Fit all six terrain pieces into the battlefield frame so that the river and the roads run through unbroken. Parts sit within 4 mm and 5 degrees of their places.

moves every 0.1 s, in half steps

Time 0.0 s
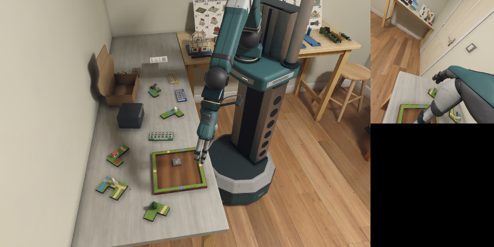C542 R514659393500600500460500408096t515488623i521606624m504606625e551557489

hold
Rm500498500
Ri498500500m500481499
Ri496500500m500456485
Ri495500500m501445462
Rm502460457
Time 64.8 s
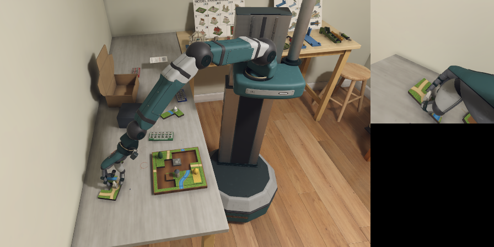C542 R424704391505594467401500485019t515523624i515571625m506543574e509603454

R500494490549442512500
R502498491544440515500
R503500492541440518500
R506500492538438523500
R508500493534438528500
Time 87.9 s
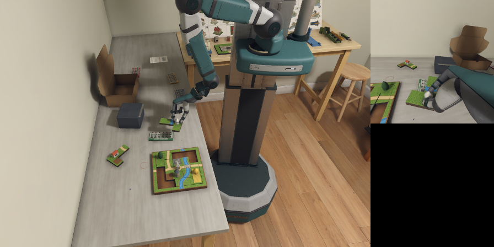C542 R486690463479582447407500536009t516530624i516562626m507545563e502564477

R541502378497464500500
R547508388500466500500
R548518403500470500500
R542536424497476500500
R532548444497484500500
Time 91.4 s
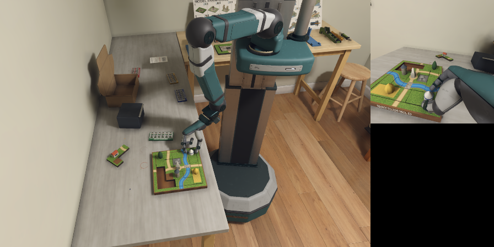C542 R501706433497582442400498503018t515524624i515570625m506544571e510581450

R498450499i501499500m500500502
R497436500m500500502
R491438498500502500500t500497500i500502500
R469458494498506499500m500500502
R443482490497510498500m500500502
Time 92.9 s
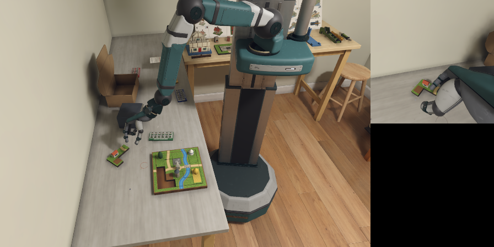C542 R433692436479574436410511542021t515521624i515572626m507543574e503568470

R410516540483516532500
R433526532487512528500
R463530522492508517500
R485526514497504508500
hold
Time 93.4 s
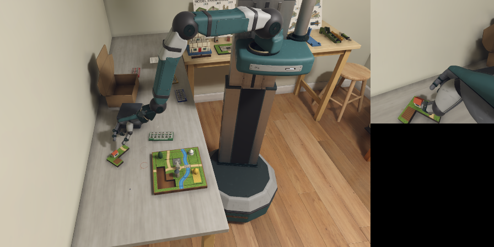C542 R420698442463565433413501548021t515521624i515572626m507543574e498584474

R500504503
hold
hold
R494510491500498500500t500501500i500499500
R489522482
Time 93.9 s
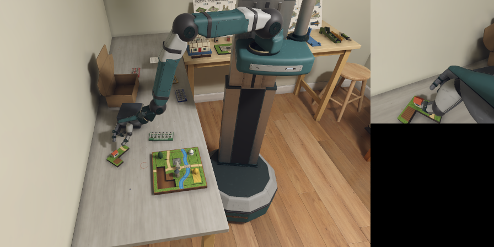C542 R419699441463564433412500548021t515522624i515572626m507543574e498586474

R488528476500496500500
R486528475
R486526475500496500500
R488526476t500499500i500499500
R490520483500498500500t500504500i501495499m500500499
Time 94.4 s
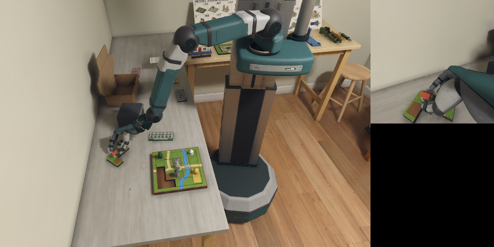C542 R416707434466564432411500545020t515522624i515571626m507543574e498596472

R494514488t500502500i500498500m499500500
R496506495t500503499i500496499
Rt500499500i500501500
R500500500t500499500i500501500
hold
Rt500503500i500497500m501500500
hold
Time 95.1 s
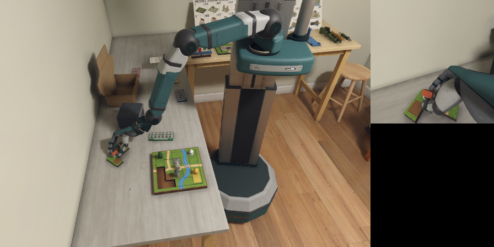C542 R415708433466564432411500545015t515525624i516568625m506543574e499598471

Rt500504500i500496500
Ri500496500
Rt500503500
Ri500496500
Rt500503500i500496500
Rt500503500i500496500
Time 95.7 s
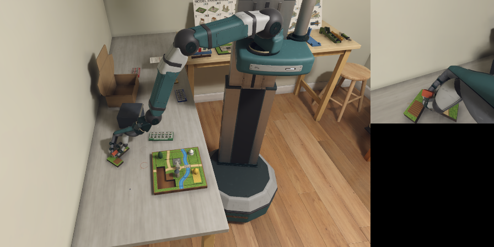C542 R415708433466564432411500545007t516530624i516562625m507543574e499598471

Rt499500500i499500500
Rt500501500i500497499m500500499
R500500500503498500500m500500497
R500496497511494496500t500503499i501496499
R498492493523486490500m500500497
R497492490536478485500
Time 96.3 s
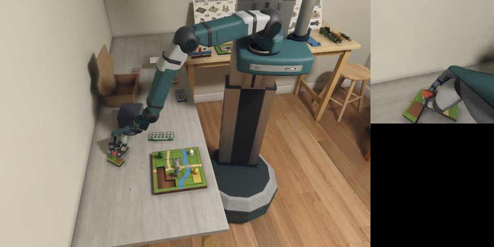C542 R415707432474574438408500539007t515530624i516560625m507544571e499596471

R496492489545470484500
R497494490540470487500m500500499
R498496493529476492500i500498500
R498500496516486495500
R498502499
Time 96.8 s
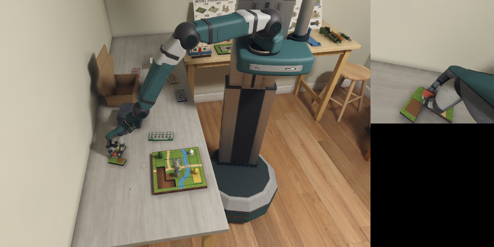C542 R415708431492590456402500519007t515530624i516561626m507544570e499592470

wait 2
Rt501505499i500496498
Rt501509498i501492497m500500498
R500490500t502512497i502489496m500500497
R500476500
R500460500m500500497
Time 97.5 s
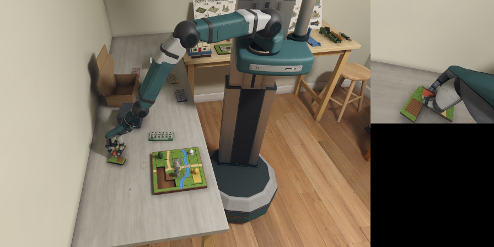C542 R415705431492589456402500519005t516532624i516560625m507544567e499590470

R502454501m500500497
R500468500
R501488498m500501498
hold
hold
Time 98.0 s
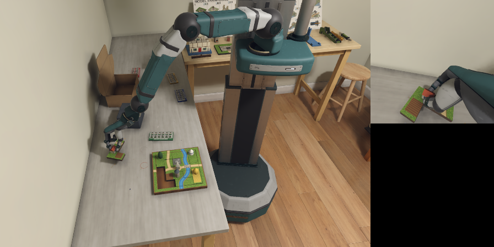C542 R415699431492589456402500519005t516532624i516560625m507545564e499584470

R510474490500498500500
R525452476500494500500
R547454458502490501500
R567470441502486501500
R582484431502482501500
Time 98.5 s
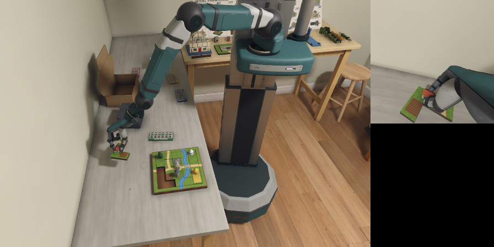C542 R425691423494590456401499512005t516532624i516560625m507545563e503573466

R591494429501482498500
R595500431501482498500
R598500433502480501500
R600500437502480501500
R600502443500480500500
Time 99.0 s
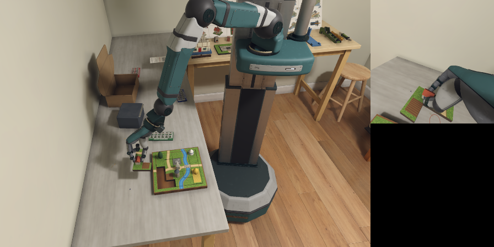C542 R450690406501590457400498495005t516532624i516560625m507545563e511566455

R592514451500482500500
R580528460500484500500
R562542471501488498500
R546546479501492498500
R527538488500496500500
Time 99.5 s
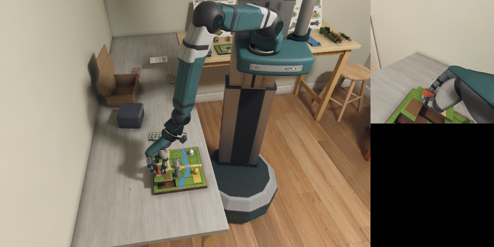C542 R468698398506591458402499482005t516532624i516560625m507545563e516569447

R512524494
hold
R501502498500500500500
hold
R500500500
